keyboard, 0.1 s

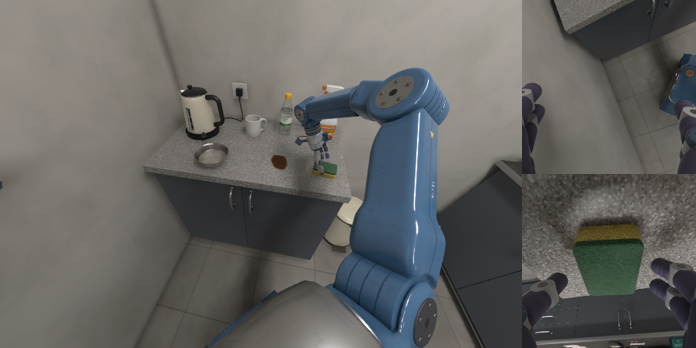R 264 479 547, 42 89 -17, 36 1 93, 83, tips 0 -51 146, 12 49 147, -12 50 147. L -449 171 207, 4 91 42, 79 22 -56, 126, tips 0 75 145, 12 -74 147, -12 -74 147. Camera 529, 1 71 71, 100 -1 0

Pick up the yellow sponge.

R> d3 f6 s1 x2 thumb 0 3 -1
